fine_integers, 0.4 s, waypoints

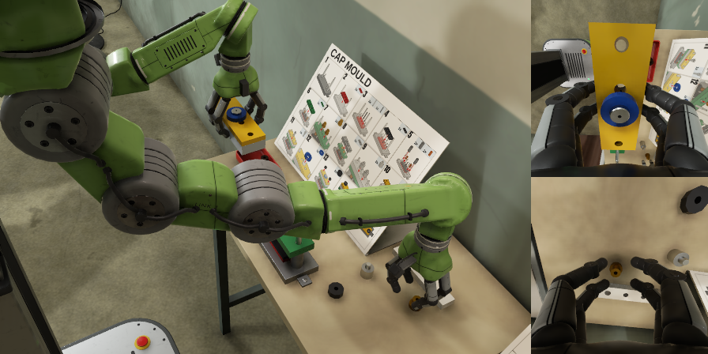R 592 -382 55, 0 0 -100, -14 99 0, 31, tips 18 -24 146, 18 24 147, -18 24 146, -18 -24 147. L 455 95 183, 0 0 -100, 100 -3 0, 49, tips 18 33 146, 18 -32 146, -18 -32 146, -18 33 146. Base. Camera 35 -767 920, 37 63 -68, 87 -48 2
59238,-38237,5522,2221,-31325,36,3149,1830,-2370,14650,1842,2379,14695,-1842,2397,14646,-1842,-2382,14662,45530,9462,18250,-22550,-21820,20,4890,1824,3268,14598,1842,-3222,14625,-1842,-3216,14609,-1842,3279,14592,0,0,0

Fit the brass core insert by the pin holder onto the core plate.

58977,-38922,4048,2221,-31322,18,3153,1830,-2374,14647,1842,2388,14690,-1842,2408,14641,-1842,-2391,14657,45524,9432,18524,-22551,-21824,4,3424,1831,-266,13214,1842,1568,12245,-1842,1572,12228,-1842,-1558,12305,2,1,-2
